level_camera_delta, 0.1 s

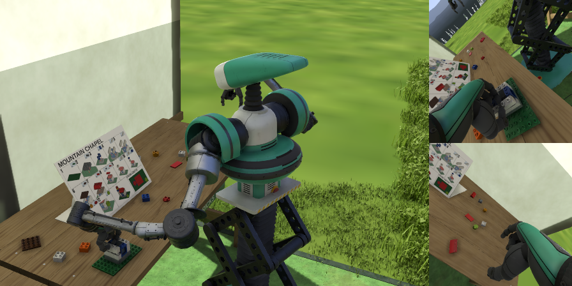R 104 705 1916, 0 100 0, -93 0 37, 49, tips 15 3 124, 15 91 125, 7 44 74, -10 40 66, -22 39 59. L -332 953 1143, 0 100 -1, -47 0 -88, 4, tips 18 -33 107, 18 -59 108, 6 -45 63, -11 -43 56, -22 -42 51. Base. Camera 1798, 1 43 90, 100 -3 0

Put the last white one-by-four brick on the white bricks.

R500500500500500500501t500500500i500500500m500500500r500500500l500500500 L501500501496502501496t500493496i502509495m500500501r500500500l500500500 B500500500
